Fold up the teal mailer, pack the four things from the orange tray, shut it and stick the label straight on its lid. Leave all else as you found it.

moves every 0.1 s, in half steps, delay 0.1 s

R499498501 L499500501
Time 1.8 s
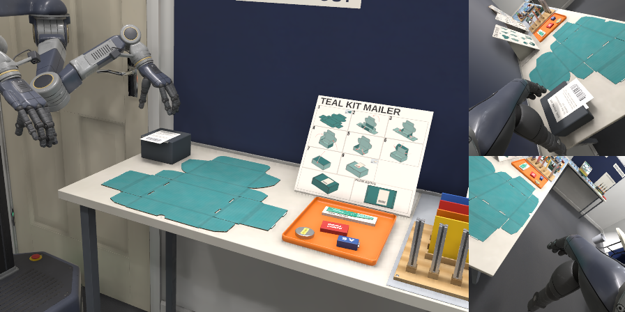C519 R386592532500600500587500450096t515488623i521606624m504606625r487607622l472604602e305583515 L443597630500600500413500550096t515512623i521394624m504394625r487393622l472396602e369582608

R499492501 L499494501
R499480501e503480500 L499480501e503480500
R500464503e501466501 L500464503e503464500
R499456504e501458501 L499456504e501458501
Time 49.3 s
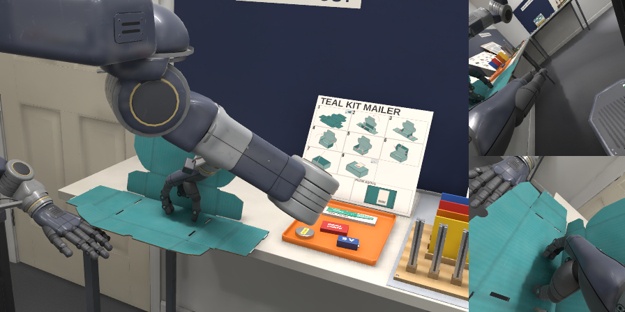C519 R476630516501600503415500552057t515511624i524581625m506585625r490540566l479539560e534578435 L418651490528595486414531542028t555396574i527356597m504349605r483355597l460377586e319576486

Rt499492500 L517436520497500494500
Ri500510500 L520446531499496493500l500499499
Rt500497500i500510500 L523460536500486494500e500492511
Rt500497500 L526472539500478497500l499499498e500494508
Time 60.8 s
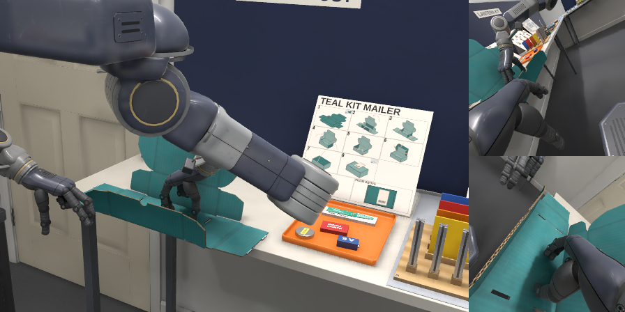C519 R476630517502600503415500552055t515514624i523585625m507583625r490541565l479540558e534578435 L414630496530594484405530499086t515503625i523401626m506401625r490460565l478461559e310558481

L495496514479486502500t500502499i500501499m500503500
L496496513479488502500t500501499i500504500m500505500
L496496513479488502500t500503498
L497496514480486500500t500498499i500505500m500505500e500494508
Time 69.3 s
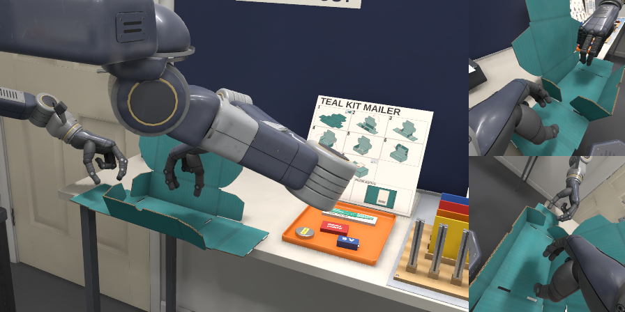C519 R479611510501600500419501559052t515514624i524581625m506581625r490541566l479540559e540570431 L426618539532582452411509456041t515482624i524425625m506425625r490460566l479461560e325558512

R523492442487526516500t500499500m499500500 L483482478526526508500t500502500i500498500m500498500
R525496440487526519500i500499500m500499500 L504480484524526507500
R526496439487526519500t500499500i501500500m500500501 L521480490524526507500t500502500i500498500m500498500
R525498437486526517500t500505500i500498500m500498500e485510418 L532480493524528507500
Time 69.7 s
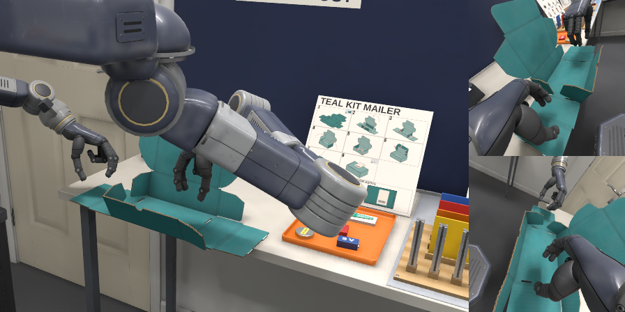C519 R484608498487599492432497574049t515515624i524579625m506580625r490541566l479540559e539573414 L422614534518592465403510476045t515483624i524423625m506422625r490460566l479461560e322551511

R522498438485526519500t500501500m500498500e481506420 L538480492526528508500t500502500i500498500m500498500
R520496439485526519500t500504500i499497500m500497499 L541480490524528507500
R520496436486526517500t500499500i500499500m500499500 L539480488524526507500t500503500i500498500m500498500e539464541
R519498438487526519500t500504500i500498500m500498500 L539482485526526505500e543462539
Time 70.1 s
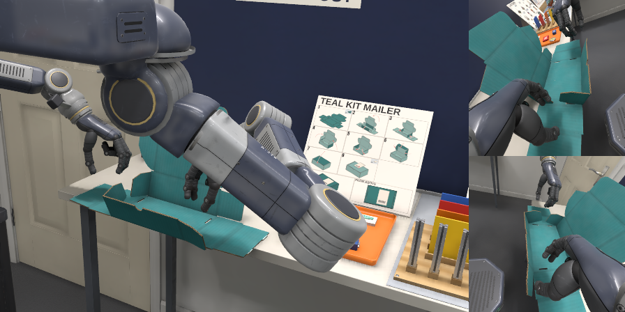C519 R488607484471595486450497586045t515518624i523577625m506578625r490541566l479540559e534576395 L429610533507598480400507499049t515485624i524421625m506420625r490460566l479461560e329544520

R515502442489524520500t500499500i501500500m500501500 L542484483524528504500t500503500i500497500m500498500e546464536
R511510449489524520500t500504500i500498500m500498500 L552490478520528505500
R507518459492524520500t500499500i500499500m501500500 L565500477516528504500t500503500i500497500m500497500
R500524469493522521500t500504500i500498500m500498500e454506452 L573514474510528501500
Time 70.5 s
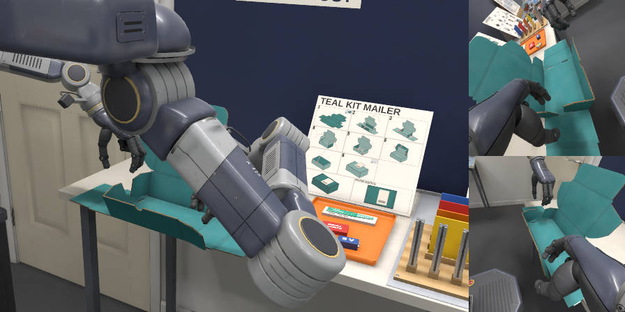C519 R491608471454588486468498595042t515519624i524576625m506577625r490541566l479540559e523578378 L439607530500600497402501521055t515488624i524418625m506418625r490460566l479461560e340536529

R495526476496520524500t500499500m500498500e502444452 L573524471507524501500m500498500
R497530477497522523500t500503500i500498500e538392456 L556548477506516500500
R500534475496524521500t499500500m500498500e535394470 L537574485503510500500
R497534475496524524500t500503500i500498500e524420484 L518582493
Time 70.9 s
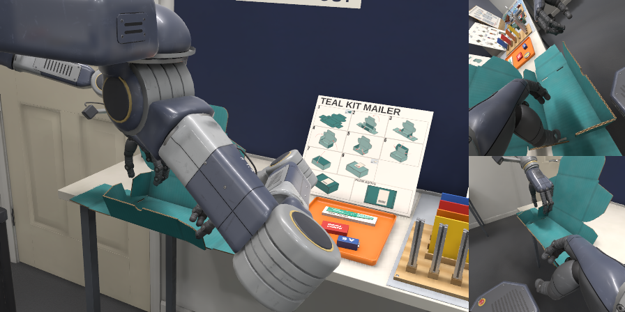C519 R490614465435576494487497599037t515521624i524574625m506574625r490541566l479540559e522561366 L455616524499600504408497539059t514490624i524416625m506416625r490460566l479461560e360542537

R495532476496526524500t500499500m500498500e515444493 L507576496
R496528479497522520500t500499500e510464496 L500558497
R497522483497516517500t500499500e507482501 L499540499
R498512490499510510500e504490501 L494524500i500498501
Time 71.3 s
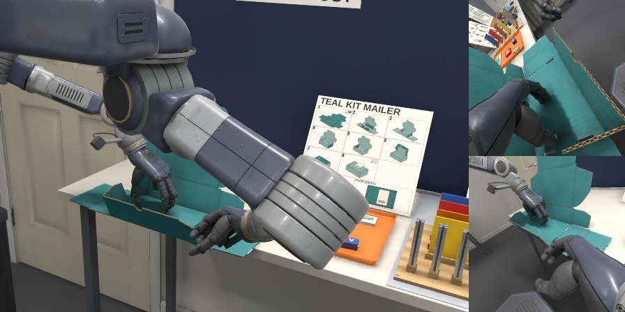C519 R489620461424565504504499600036t515521624i524572625m506572625r490541566l479540559e524553364 L458630523499600504408498540058t514490624i524417625m506416625r490460566l479461560e363549537

L493524501
Li500496502m500497501
Li500494502
Lt501500500m500497501
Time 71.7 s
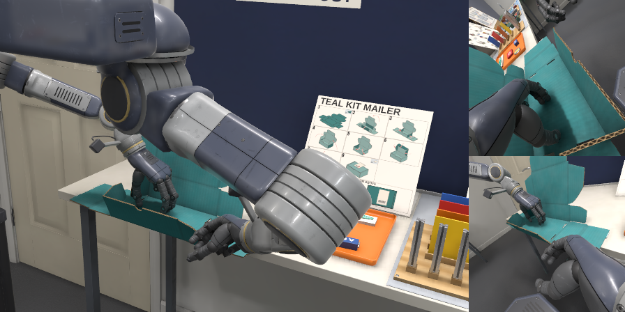C519 R489622459421562507508500600036t515521624i524572625m506572625r490541566l479540559e525552365 L458630523502600503408501540057t515491624i524420625m506417625r490460566l479461560e362551536

Li500493501
Li500492501
R500500503 Li500491501m500498500
Li501490501
hold
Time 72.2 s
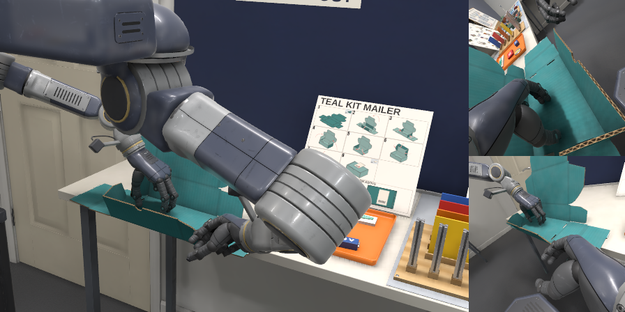C519 R489622460422562507508500600036t515521624i524572625m506572625r490541566l479540559e525552365 L458630523503600502408501540058t515491624i523419625m506416625r490460566l479461560e362552536

Li501489500
Li501488500m500501500
R499508507
R493528521 Li500487500m500502500
R492542537 Lt499500500
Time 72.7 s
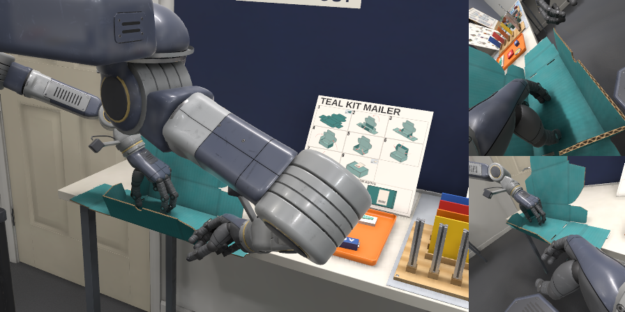C519 R488622460422562507508500600036t515521624i524572625m506572625r490541566l479540559e525553365 L458630523503600502408501540059t515490624i524419625m506414625r490460566l479461560e362552536

R501536548500504500500 Li500486500
R513518555500508500500e523522539 Lm500502500
R526494556499510499500e527502535 Li501485500
R526478556500512497500m500501500e526492531 Lm500502500
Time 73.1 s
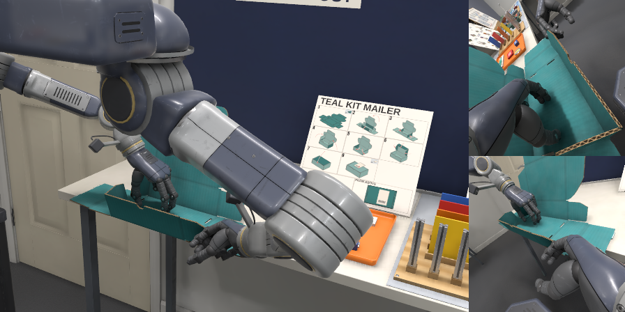C519 R489629472422561509512500599035t515521624i524572625m506571625r490541566l479540559e531561375 L458630523503600502408501540058t515490624i523418625m506415625r490460566l479461560e362552536

R508476558500514494500 Li501484500m500502500
R481476557499516493500
R452476546499522493500i500501500m500501501 Li501483500
R435480529499526493500 Lm500499500
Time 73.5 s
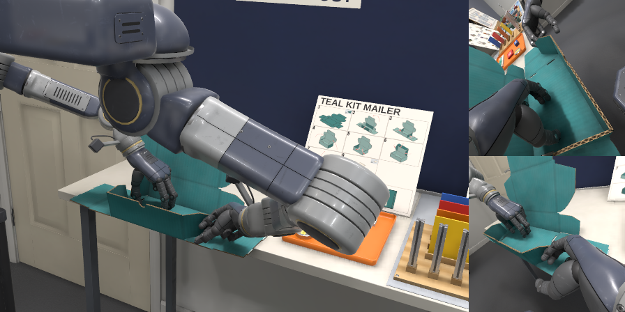C519 R489624485426565518523500597035t515521624i524571625m506572625r490541566l479540559e538556384 L458630523503600502408501540058t515490624i524418625m506417625r490460566l479461560e361552536

R428490514499524496500 Li501483499
R431502499500518500500m500499499
R445510485500512500500i500501500e500526520 Li500483498
R469512486 Li500483499
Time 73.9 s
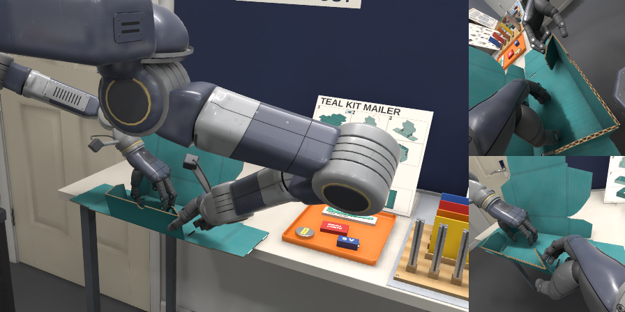C519 R476622488431567528538500593036t515521624i524573625m506573626r490541566l479540559e543553394 L458630523503600502408502540059t515490624i524417626m506416625r490460566l479461560e361552536

R501508504500498500500 Lt501500500i500483499
R527504521500492500500t500499500m500501500 L499524499504500507500
R546502525500490500500m500501501 Li500482499
R560498516500490500500t500498500i500502500m500502500
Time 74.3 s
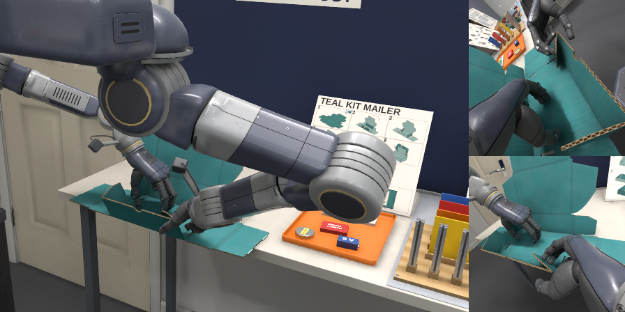C519 R474624488431567528538500593037t515521624i523573625m506573625r490541566l479540559e543556395 L457630523503600502408502540059t515490624i524417625m506416625r490460566l479461560e361552536

R571496494500488500500t500498500
R580498483500490500500t501500500i501500500m500499500 Lt500501500
R593506496500498503500t500501500i500499500m500499500e474518455
R596512519t500502500i500499500m500500501 Li501482498
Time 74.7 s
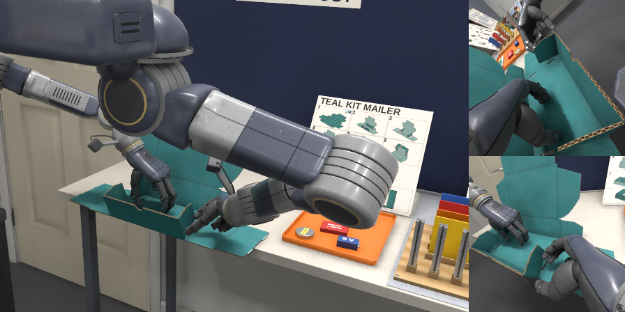C519 R489623488429567522530500595040t515519624i524575625m506574625r490541566l479540559e539555386 L457630523503600502408502540059t515490624i523416626m506416625r490460566l479461560e361552536

R591514541t500507499i499497500m500498499r500500499e495538517
R577514561501498501500t500501500i500499500m500499500r500499500e508538547
R563512578500496500500i500499500
R555508593500494500500r500500501e518530587
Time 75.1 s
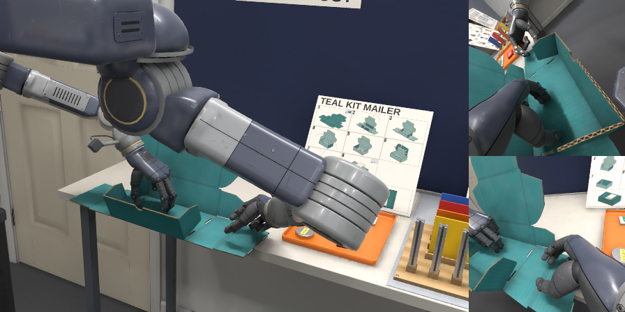C519 R509626496428566522530500595033t515524624i523572625m506572625r490540565l479540559e538562389 L457630523503600502408501540060t515491624i524416625m506416625r490460566l479461560e361552536

R551508597500494500500e510532593
R542510591500494497500 Lt500499500m500499500
R522508580500496497500
R496506561 Lt499499500i501481498
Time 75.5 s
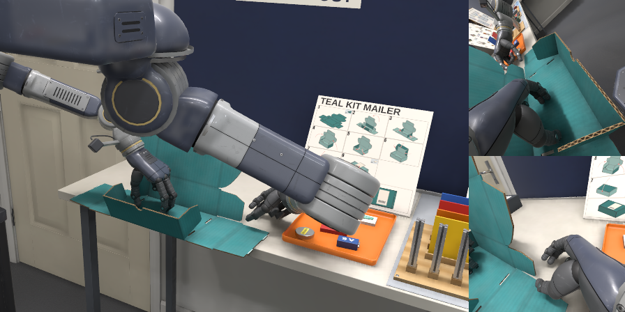C519 R520628519427567518524500597036t515522624i524572625m506573625r490540566l479540559e542569415 L457630523502600502408501540060t516491624i524416625m506416625r490460566l479461560e361552536

R469504534 Li501481499
R453502505501504501500e501498499
R457498469501508504500e501496462 Li500488499
R464492451503514508500e498500436 Lt500495500i499501500m500502500r500500499l500500499
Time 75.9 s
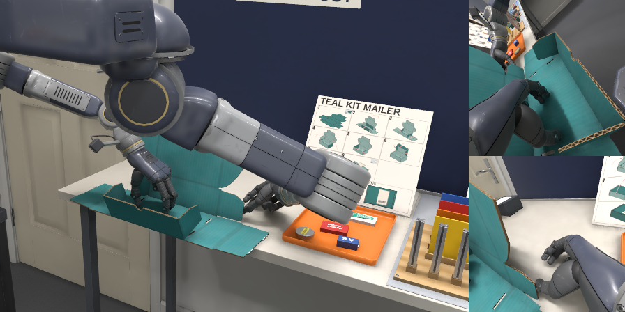C519 R513628524427566519525500597036t515522624i524572625m506573625r490540566l479540559e542569415 L457630524502600502408501540063t515491624i524409625m506416625r490460566l479461560e361552536

R457488455504522510500 Lt500490500i499506500m500505500r500500497l501500497
R449484475504526513500t500499500 Lt501484499i499510500m500507499
R443480501506526517500 Lt501485499r500500497l501499497
R447486523507520518500t502498500 Lt501492500m500501500r500500497l501500497
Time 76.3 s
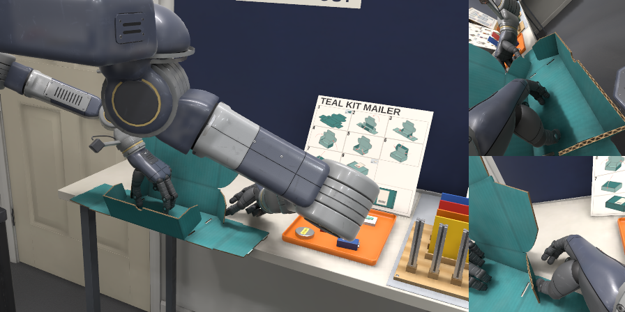C519 R503625517426559534542500591035t514522624i524572625m506573625r490540566l479540559e540569404 L458630523502600503408501540053t514485624i524412625m506421624r490460563l479461557e362552536

R458498543507510518500 Lt501500500i500507500m500497500r500500497l500500498
R472508554507502515500 Lt500503501i500506501m500496501r500500497l500500498
R488512550506500511500 Lt500505501i500505501r500499498
R495510531t502501500 Lt500505501m500498501l500499499
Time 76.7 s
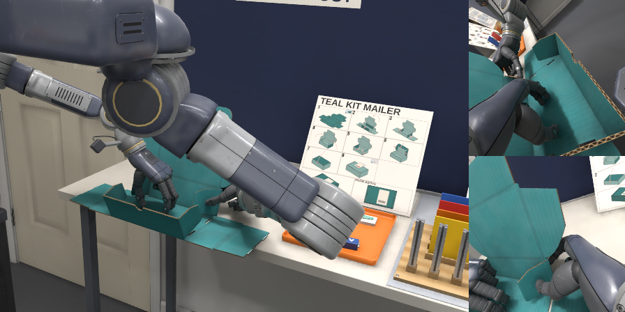C519 R495624527422547542547500588038t515520624i524572625m506573625r490540566l479540559e534581410 L459630523502600503408501540050t515482624i524414625m506419625r490460560l479460554e363551536

R494504497500502497500 Lt500506500i500503500m500498500r500499501l500499501
R495500468499498493500 Lr500500502l500500502
R499498452497492492500 Lt500507500r500500503
R507498453494484492500t500501501e518466476 Ll500501502
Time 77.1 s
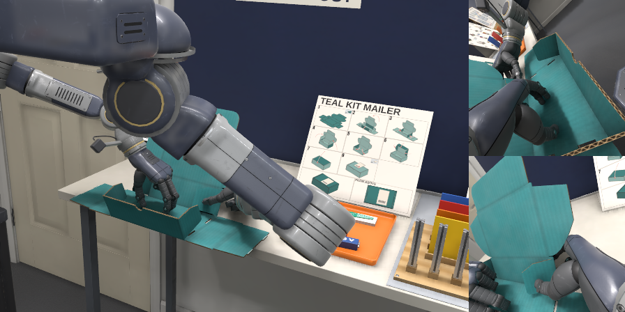C519 R495625526422548541547500588037t516520624i524572625m506573625r490540566l479540559e534580408 L459630523502600503408501540051t515482624i524413625m506418625r490459560l479460555e363551536

R514496469496474493500t499501500e517470497 Lr500500502
R517496483499464493500 Lt500506501l501500502
R513498490499462493500 Lr500500502
R507500493497466494500
